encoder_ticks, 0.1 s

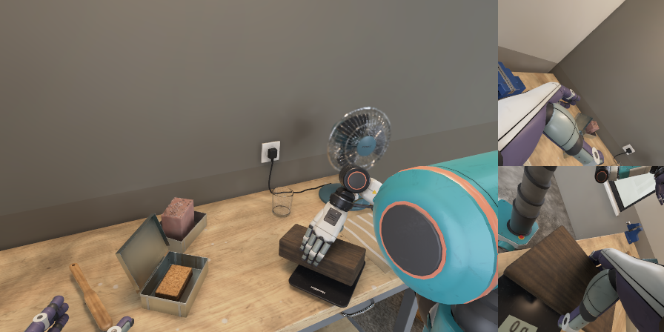R joints -35 49 60 129 -87 98 111, 255 -438 96, 17 -25 -95, 30 94 -19, 93, tips 16 -8 122, 21 108 115, 5 109 119, -12 112 117, -28 104 97. L joints 36 19 7 115 77 -75 69, 525 112 329, -4 -100 -3, -99 4 10, 93, tips 15 10 122, 21 -103 119, 4 -105 123, -13 -106 119, -28 -101 98. Torso joints 412. Camera 232 346 703, 28 -86 -43, -95 -32 3
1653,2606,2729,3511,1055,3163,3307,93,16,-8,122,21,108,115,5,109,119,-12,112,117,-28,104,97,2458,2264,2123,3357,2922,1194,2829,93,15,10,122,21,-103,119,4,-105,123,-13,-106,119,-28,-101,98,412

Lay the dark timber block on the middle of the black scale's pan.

1619,2579,2756,3550,1069,3170,3300,87,11,25,121,21,87,120,4,100,121,-11,102,120,-28,104,97,2458,2264,2124,3358,2922,1194,2829,93,15,10,122,21,-103,119,4,-105,123,-13,-106,119,-28,-101,98,412
